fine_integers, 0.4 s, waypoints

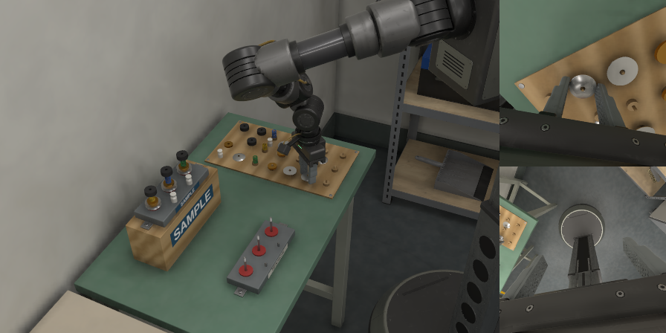R 305 -81 478, 0 0 -100, 0 -100 0, 110. L 261 424 18, 0 0 -100, 100 3 0, 38. Base. Camera -889 999 1125, 72 -26 -64, -37 -93 -5
30542,-8099,47825,31414,4,0,11000,26097,42419,1795,21858,22561,-51,3780,0,0,0

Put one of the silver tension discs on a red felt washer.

30551,-8103,47820,31411,10,-1,11000,26133,42428,2779,21854,22561,-40,3078,8,0,2
